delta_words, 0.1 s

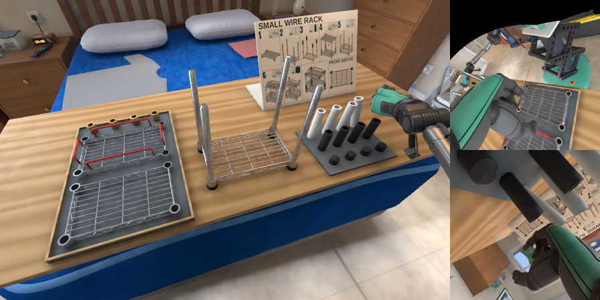R 518 371 557, 73 5 68, -64 42 65, 26, tips 15 18 124, 15 75 125, 6 44 74, -10 40 66, -21 39 59. L -400 185 280, 1 100 0, -88 0 47, 28, tips 15 -17 125, 15 -77 125, 6 -44 74, -10 -40 66, -21 -39 59. Base. Head 6 39. Camera 682, -1 73 68, 100 1 0

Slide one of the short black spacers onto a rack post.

R right 19 down 25 near 20 tipnear 1 cw 13 tipleft 31 close 1t500500500i500500500m500500500r500500500l500500500 L right 0 open 1t500500500i500500500m499500500r500500500l500500500 B500500500
